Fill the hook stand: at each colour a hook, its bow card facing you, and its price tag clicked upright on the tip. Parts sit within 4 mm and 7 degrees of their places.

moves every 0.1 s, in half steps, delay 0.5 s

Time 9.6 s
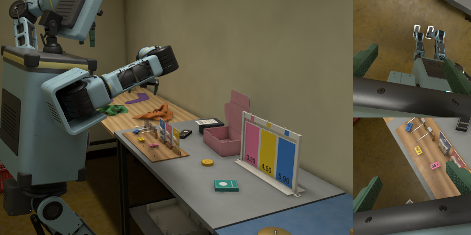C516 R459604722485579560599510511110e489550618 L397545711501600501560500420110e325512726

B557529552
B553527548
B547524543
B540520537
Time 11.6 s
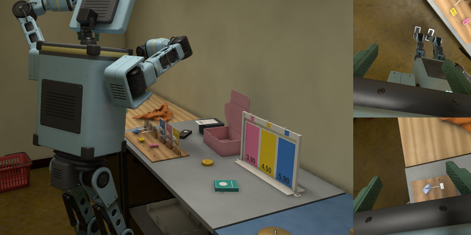C516 R441605801466579551589511544110e504550712 L386546770501600501583500445110e313512758

R529592496472498481460e466534532
R531592495472498481460e462538532
R530596493470500479460
R531590495472500478460
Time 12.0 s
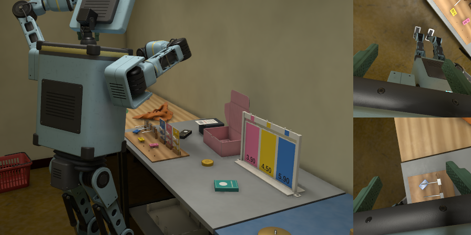C516 R444615800471586542590509543110e502554715 L386546770501600501583500445110e313512758

R530590493473500480464
R528582495474500481500
R522568497480500485500
R516552498485502489500
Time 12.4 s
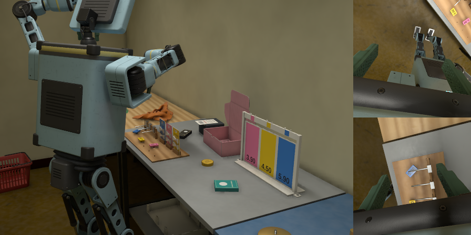C516 R451635800484596522590505543065e494562722 L386546770501600501584500445110e313512758

R510528497493502493500
R504508499498500497500
hold
hold
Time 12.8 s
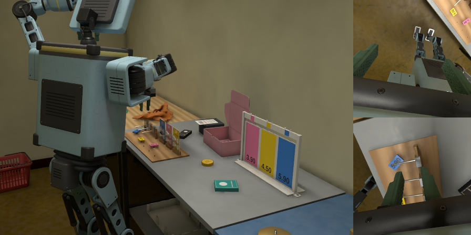C516 R457652798497600504590502543029e483575727 L386546770501600501583500445110e313512758

R501528502e491512504
R503554505
R502560503
R502548503
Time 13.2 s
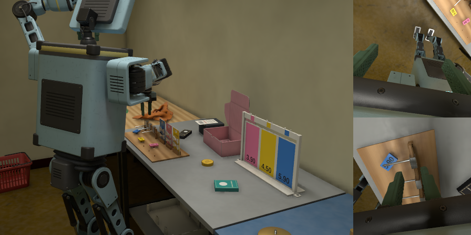C516 R458656798500600500591500542029e480578728 L386546770501600501583500445110e313512758

R501528502
hold
hold
hold
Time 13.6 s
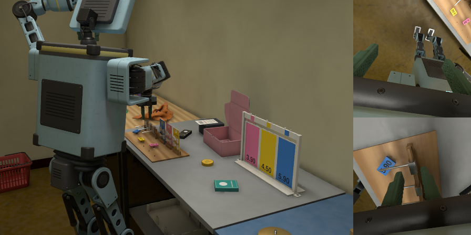C516 R458665799500600500591500542029e477584729 L386546770501600501583500445110e313512758

R500502500500500500470
hold
hold
hold
hold
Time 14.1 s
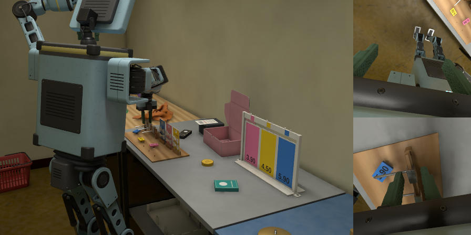C516 R459668799500600500591500542029e476587729 L386546770501600501583500445110e313512758

hold
hold
hold
hold
hold
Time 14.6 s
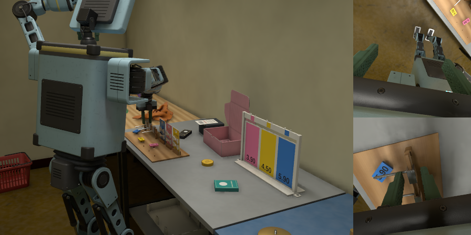C516 R459669799500600500591500542025e476587729 L386546770501600501583500445110e313512758

R500468500
R502438496
R511426475e555428488
R524434448
R536438430
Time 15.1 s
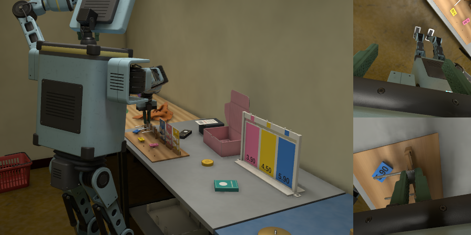C516 R459669799500600500591500542011e476587729 L386546770501600501583500445110e313512758

R542442421
R544446414e583432444
R547448415499500498500e575434439
R552456414e570446433
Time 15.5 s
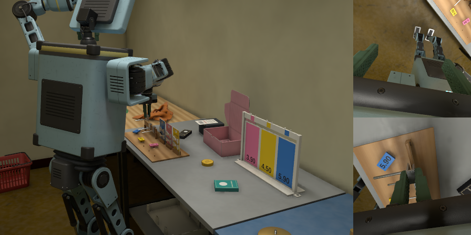C516 R461655794500600500591500542011e487573726 L386546770501600501584500445110e313512758

R559464414e569458428
R566466416e566462421
R567476415e562474419
R570478418e557478415
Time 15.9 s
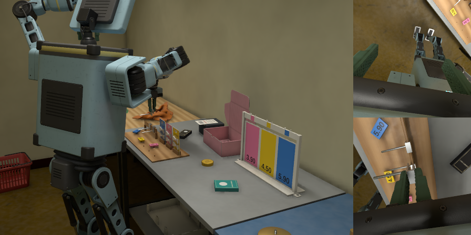C516 R470643776500600501591499542011e505559714 L386546770501600501583500445110e313512758

R572482419497500500500e554486410
R575486419e549492406
R575484419e544494400
R573486420e538500399
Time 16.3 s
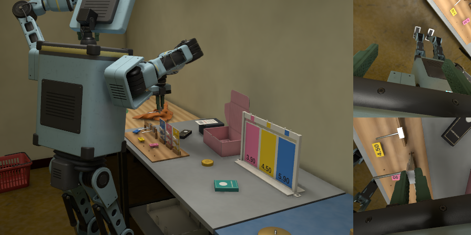C516 R482636758500600501591500542011e519551698 L386546770501600501583500445110e313512758

R572486422e538518394
R572484422e533530391
R571486420
R572484422
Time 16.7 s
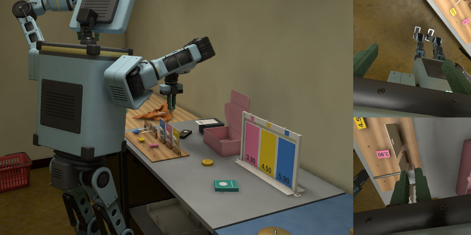C516 R498632741500600500591500542011e530548677 L386546770501600501583500445110e313512758

R573486420e508542394
R571486420
R572484419
R572482422
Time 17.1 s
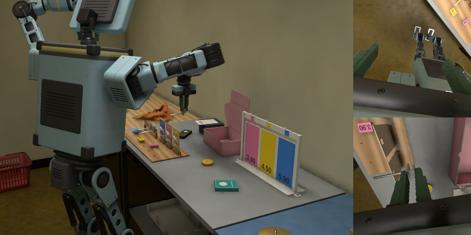C516 R513629723500600500591500543011e536553653 L386546770501600501583500445110e313512758

R572484422
R572486422
R572484422
R573484420
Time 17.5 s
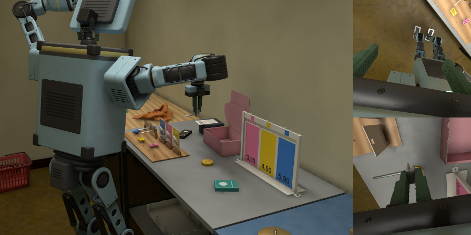C516 R529626706500600500590500543011e536562630 L386546770501600501583500445110e313512758

R572484422497500500500
R572484422
R570484423
R570486423
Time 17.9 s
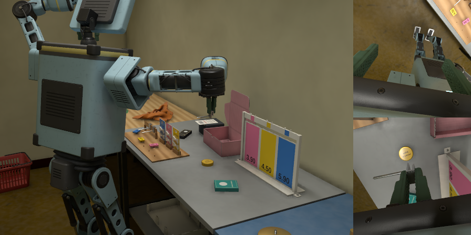C516 R544623689500600500591500543011e531572613 L386546770501600501583500445110e313512758

R572486422e484518482
R573484420e489518488
R572484422
R571484424
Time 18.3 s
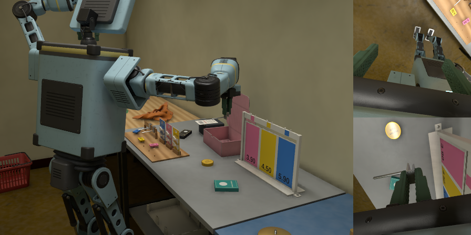C516 R559619671500600499591500543011e526578604 L386546770501600501583500445110e313512758

R573484423
R573482423500500500500
R573484423
R573484426
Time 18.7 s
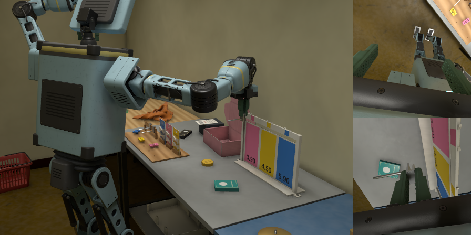C516 R575616654500600499590500543011e524581601 L386546770501600501583500445110e313512758

R568484430
R559486441
R546490457
R527492479
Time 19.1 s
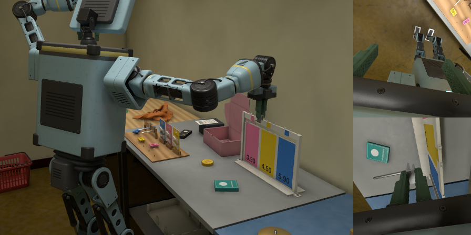C516 R590613637499600499591501542011e525579602 L386546770501600501583500445110e313512758

hold
R503498500
hold
R504502502
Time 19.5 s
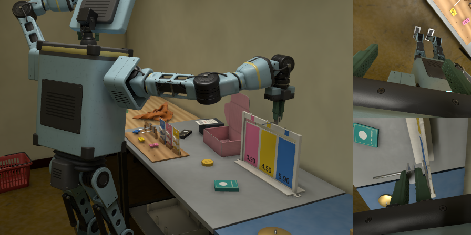C516 R602611623500600499591501542011e529573608 L386546770501600501583500445110e313512758

R524508503499502498500
R544516503
R538526502497502500500
R521532502
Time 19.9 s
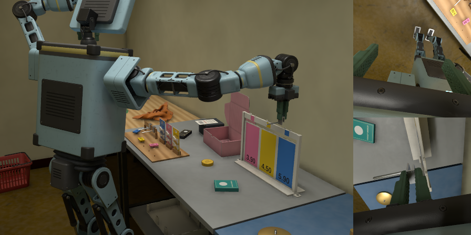C516 R603610622500600498591500542011e529572609 L386546770501600501583500445110e313512758

R506538498
R500540497
R503538500
R501528502
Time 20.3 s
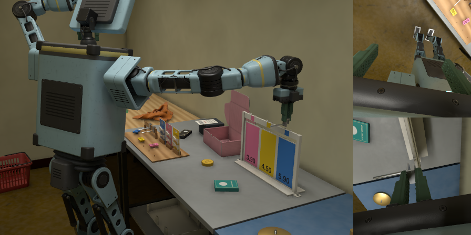C516 R609613623500600497591501541011e533569618 L386546770501600501584500445110e313512758

R502514503
R502504503
hold
hold
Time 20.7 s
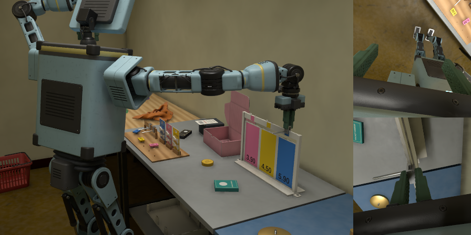C516 R610621622501600497591501541011e533571618 L386546770501600501583500445110e313512758

R502502503500500500519
hold
hold
hold
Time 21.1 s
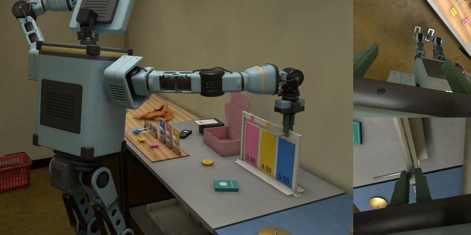C516 R610623622501600497591501541011e533571618 L386546770501600501583500445110e313512758

hold
hold
hold
R497470502
R489446505
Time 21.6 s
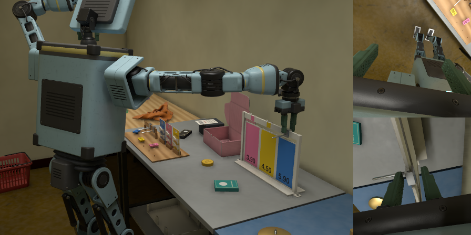C516 R610624623501600497591501541030e533571618 L386546770501600501584500445110e313512758

R470456519
R450484530
R439496539
R428498547
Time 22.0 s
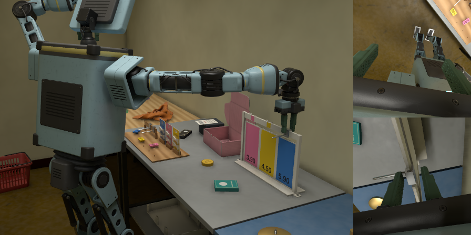C516 R610623623501600497591501541030e533571617 L386546770501600501584500445110e313512758

R416500555
R410502560
R410502564e482522471
R414504566e488518484
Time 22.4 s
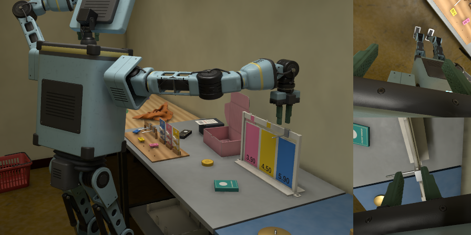C516 R603615628501600497591500541030e528574608 L386546770501600501583500445110e313512758

R417506569e493512490
R419504573e500502497
R421506576e503496505
R424508579e510490515
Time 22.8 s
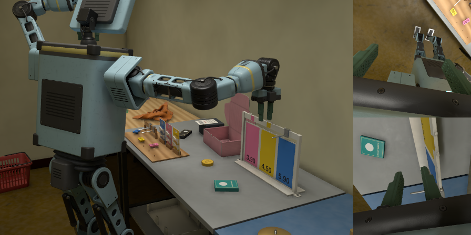C516 R585615640502600497591500541030e523579599 L386546770501600501583500445110e313512758

R426508582e517486524
R430508584501498502500
R433510585
R431510586
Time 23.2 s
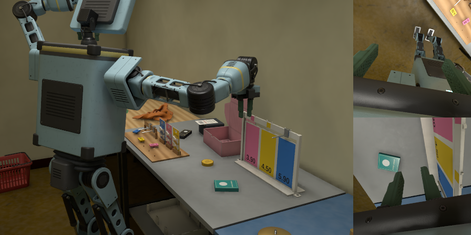C516 R568616655502600497591500541030e522581598 L386546770501600501584500445110e313512758

R431510586
R434508584
R433508585
R434508586e527460576
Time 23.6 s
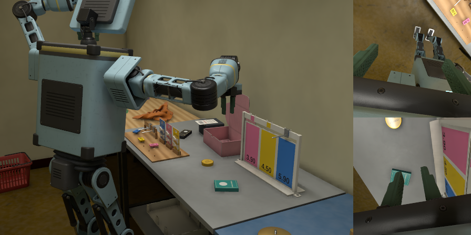C516 R552618672501600498591500542030e526577604 L386546770501600501583500445110e313512758

R434510584
R434510584
R433514585
R433516585 L500500500
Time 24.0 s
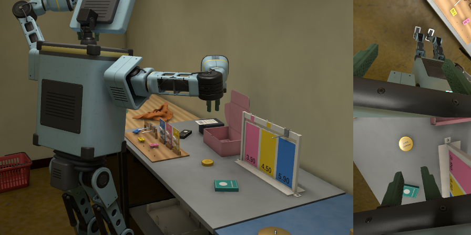C516 R538619691501600498591500542030e533570618 L386546770501600501583500445110e313512758

R433518585503500500500e502476602
R436522583e494480602
R438524581e488488604
R436528583e483496603
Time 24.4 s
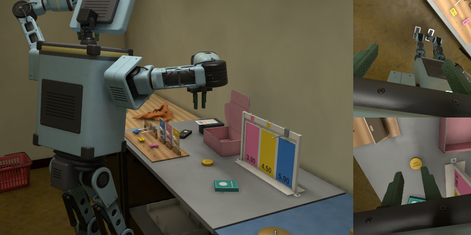C516 R524622709501600498591500542030e538563638 L386546770501600501583500445110e313512758

R436532583e476504603
R438534581e470508600
R438538579e465514596
R440542577e461520594
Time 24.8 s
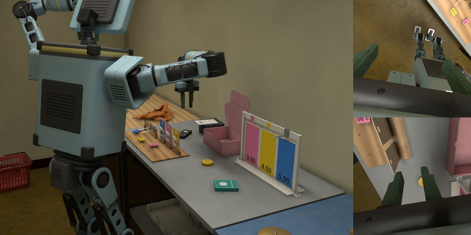C516 R510626727500600498591500542030e537559660 L386546770501600501583500445110e313512758

R441540579503500500500e455522589
R440544577e452528584
R439542580e445530581
R440542577e438534579
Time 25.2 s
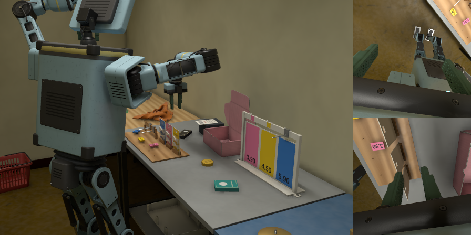C516 R496633745500600498591501542030e530561683 L386546770501600501583500445110e313512758

R440542577e434534572
R441540576e429536566
R443540572e427538560
R453532561e435532546
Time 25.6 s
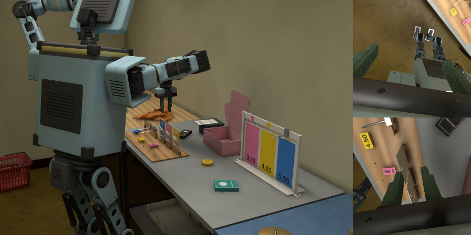C516 R483642762500600499591500542030e520566702 L386546770501600501583500445110e313512758

R465526544503500500500e449526532
R483512524
hold
R500502500
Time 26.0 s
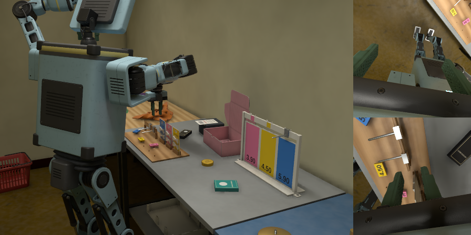C516 R471651778500600499591500542030e504574717 L386546770501600501584500445110e313512758

hold
R501502502
R500518500
R499538498500498500500
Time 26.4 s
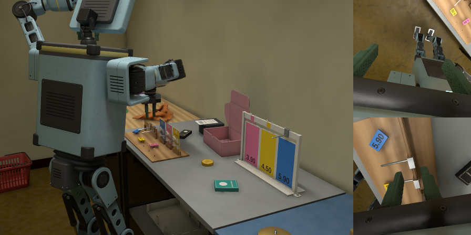C516 R464655787500600500591500542030e497578721 L386546770501600501583500445110e313512758

R499546498
R501540502
R500536500
R500532500
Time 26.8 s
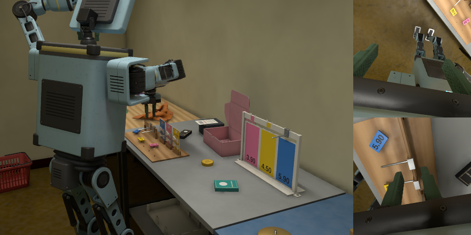C516 R465656787500600500591500542030e497579721 L386546770501600501583500445110e313512758

R500520500
hold
hold
hold
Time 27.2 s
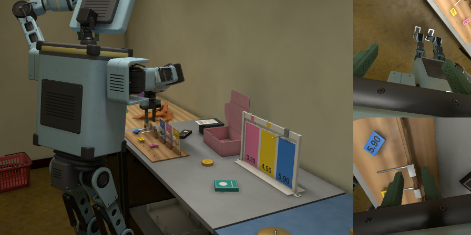C516 R464665786500600500590500543030e495584721 L386546770501600501583500445110e313512758

R500500500500500500470
hold
hold
hold
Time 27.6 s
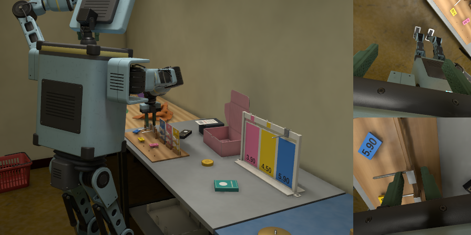C516 R464668786500600500590500543030e495586721 L386546770501600501583500445110e313512758

hold
hold
hold
hold
R500468500
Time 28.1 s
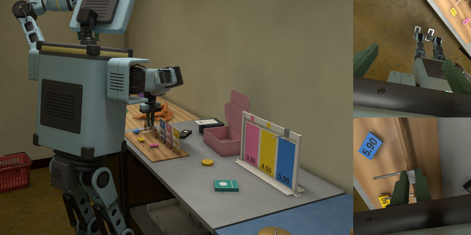C516 R464669786500600500590500543011e495586721 L386546770501600501583500445110e313512758

R505436497e518456497
R524424483e539442482
R549430465
R564432452
R571436444
R575442439e570456436
R574448435e565458429
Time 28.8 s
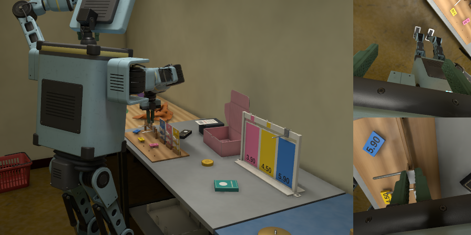C516 R465660786500600500590500543011e499579720 L386546770501600501583500445110e313512758

R572454429e563466423
R570462423e560474418
R568470417e555480412
R566472414e550482405
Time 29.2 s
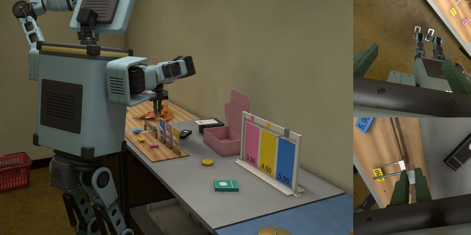C516 R479646775500600501590500543011e515569707 L386546770501600501583500445110e313512758

R565476412e544488400
R564482407e537494397
R564480410
R564482410
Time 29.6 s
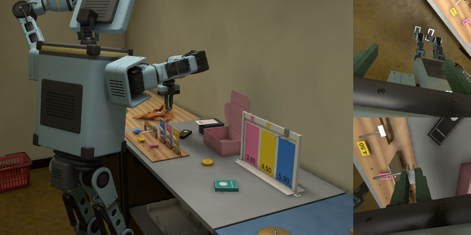C516 R494637759500600500590500543011e528563689 L386546770501600501583500445110e313512758

R564482410
R564480410
R563480409
R563480409e495512393
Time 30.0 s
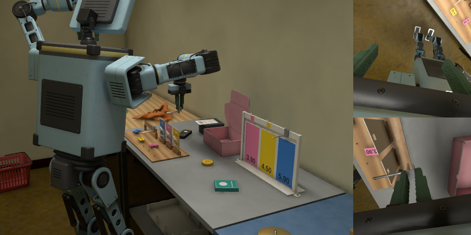C516 R508631740500600501590500543011e536561667 L386546770501600501583500445110e313512758

R564480410e488516400
R562480411e482524400
R564478410
R564480410
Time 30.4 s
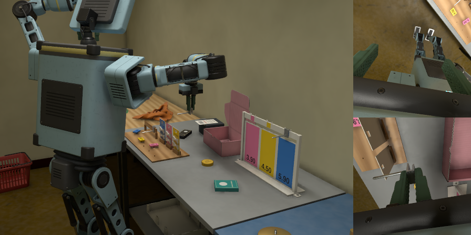C516 R521627720500600501590500543011e538564643 L386546770501600501583500445110e313512758

R568480412
R570480416
R574482418
R576482421500502500500
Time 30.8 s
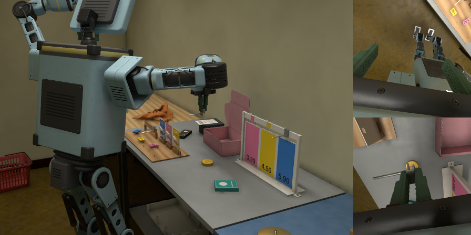C516 R534623701500600501590500543011e534569621 L386546770501600501583500445110e313512758

R579480424
R581482427
R583482431
R587482433
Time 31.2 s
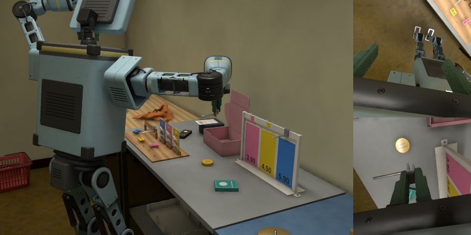C516 R549619682500600501590500543011e528575607 L386546770501600501583500445110e313512758

R588482437
R585484444500500500500
R575486457
R558490468
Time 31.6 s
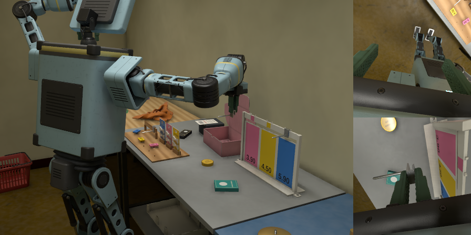C516 R566615665499600501591500542011e525577602 L386546770501600501583500445110e313512758

R531492485
R510496497
R501498502
hold
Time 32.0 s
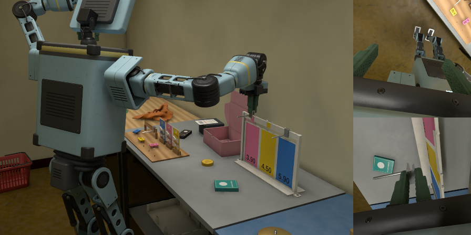C516 R584611651499600501591501542011e527575605 L386546770501600501583500445110e313512758

hold
hold
R501500502
R501502502
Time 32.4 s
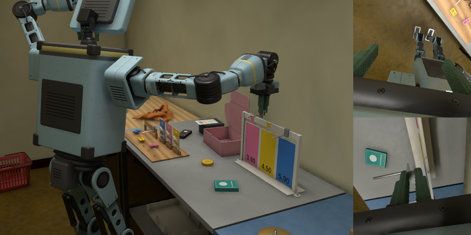C516 R590610648499600501591500542011e528574607 L386546770501600501583500445110e313512758

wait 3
R526506501498500497500
R547512503
R542524504496500498500
R524532503
